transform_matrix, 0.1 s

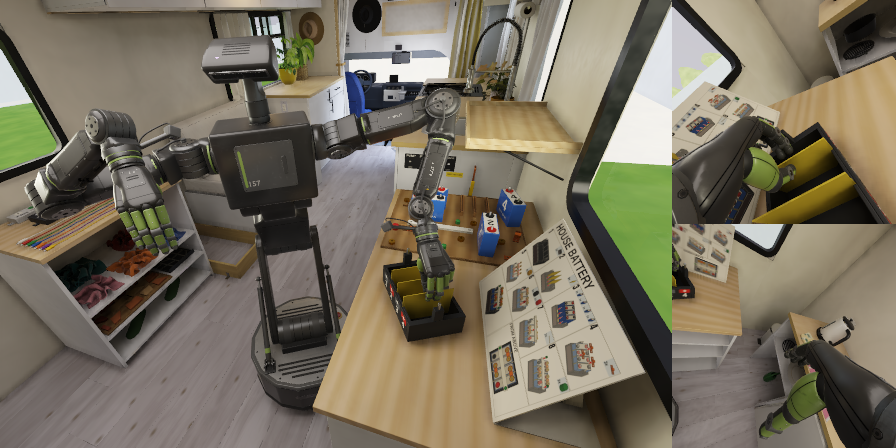R 381 -211 382, 0 -1 -100, 92 39 0, 96, tips 15 -12 123, 21 106 124, 4 106 125, -13 107 122, -28 104 102. L 441 373 108, 16 -1 -99, -99 2 -16, 14, tips 15 -32 124, 24 -61 126, 6 -61 125, -10 -41 66, -22 -39 59. Base. Camera 958 65 726, -82 12 -56, 19 98 -7
right matrix: -0.391 0.920 0.002 0.381 0.920 0.391 -0.008 -0.211 -0.008 -0.001 -1.000 0.382; gripper: 0.096; thumb: 0.015 -0.012 0.123; index: 0.021 0.106 0.124; middle: 0.004 0.106 0.125; ring: -0.013 0.107 0.122; little: -0.028 0.104 0.102
left matrix: -0.024 -0.986 0.163 0.441 -1.000 0.022 -0.014 0.373 0.010 -0.163 -0.987 0.108; gripper: 0.014; thumb: 0.015 -0.032 0.124; index: 0.024 -0.061 0.126; middle: 0.006 -0.061 0.125; ring: -0.010 -0.041 0.066; little: -0.022 -0.039 0.059
base: 0.000 0.000 0.000

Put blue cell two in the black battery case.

right matrix: -0.391 0.920 0.004 0.381 0.920 0.391 -0.007 -0.211 -0.008 0.001 -1.000 0.382
left matrix: -0.025 -0.986 0.163 0.441 -1.000 0.024 -0.013 0.373 0.009 -0.164 -0.986 0.139; gripper: 0.015; index: 0.023 -0.062 0.125; middle: 0.006 -0.062 0.125; little: -0.021 -0.040 0.059
